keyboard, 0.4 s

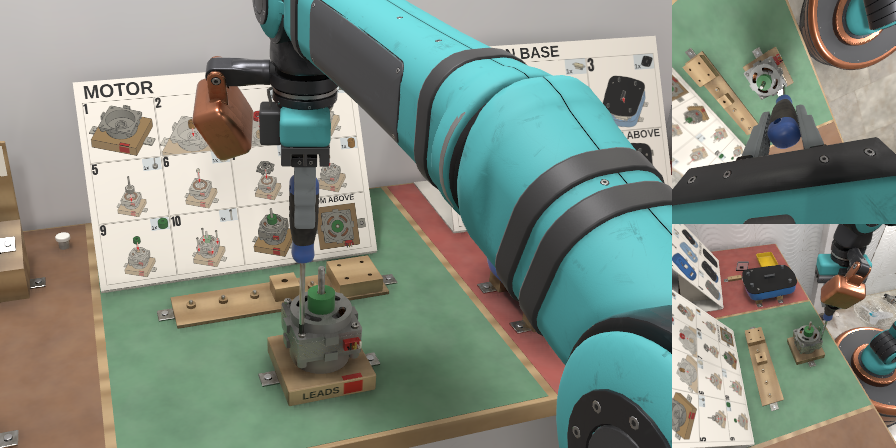R -25 400 752, 0 100 0, 4 0 -100, 33. Camera 655, 1 49 87, 100 -2 0

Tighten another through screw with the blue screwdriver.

> a1 f2 w2 q31 x32
